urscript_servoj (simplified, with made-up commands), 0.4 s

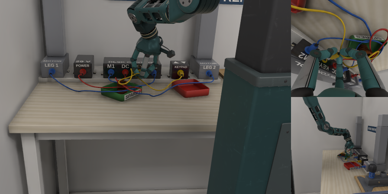R joints -24 21 62 -34 -80 -73, 504 140 838, 14 18 -97, -29 95 13, 11, tips 0 -16 152, 9 5 149, -14 8 152. Torso joints 814. Base. Camera -548 377 1189, 90 -22 -38, -22 -97 4
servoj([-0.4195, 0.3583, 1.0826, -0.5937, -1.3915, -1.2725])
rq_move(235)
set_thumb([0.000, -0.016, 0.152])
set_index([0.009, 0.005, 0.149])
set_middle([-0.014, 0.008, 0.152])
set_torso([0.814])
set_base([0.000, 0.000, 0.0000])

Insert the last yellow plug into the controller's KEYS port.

servoj([-0.4141, 0.4160, 0.9664, -0.6125, -1.3174, -1.3703])
rq_move(255)
set_thumb([0.000, -0.007, 0.148])
set_index([0.003, 0.001, 0.146])
set_middle([-0.002, 0.001, 0.146])
set_base([0.000, 0.000, -0.0003])
